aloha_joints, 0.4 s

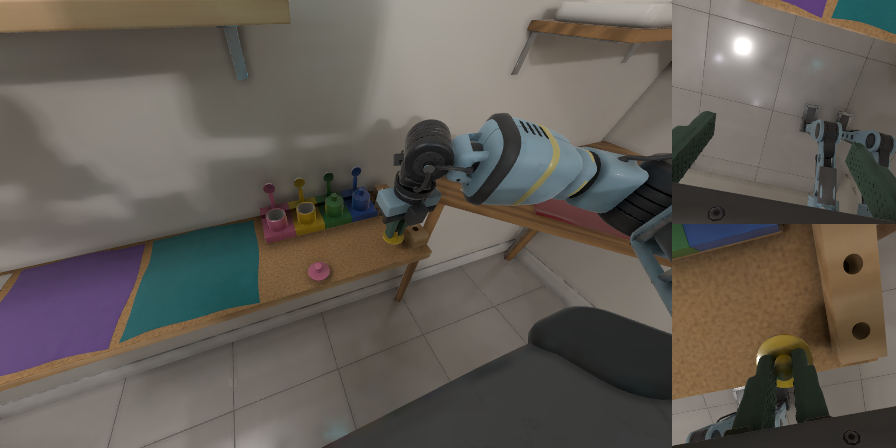R joints 117 57 -81 115 -98 91 -121, 500 -271 67, 12 0 -99, -2 -100 0, 15. L joints 29 113 30 128 122 -93 46, 353 351 240, 0 0 -100, 0 -100 0, 110. Torso joints 291. Base. Head -20 46. Camera 224 -28 443, 65 -24 -72, -35 -94 0
[0.503, 1.965, 0.518, 2.232, 2.130, -1.629, 0.802, 1.00, 2.040, 0.993, -1.416, 2.012, -1.715, 1.582, -2.118, 0.13, 0.291, 0.000, 0.000, 0.000, -0.353, 0.800]

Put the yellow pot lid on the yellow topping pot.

[0.506, 1.966, 0.520, 2.230, 2.133, -1.632, 0.802, 1.00, 2.120, 0.785, -1.428, 1.877, -1.670, 1.631, -2.045, 0.00, 0.289, 0.000, 0.000, 0.000, -0.352, 0.800]
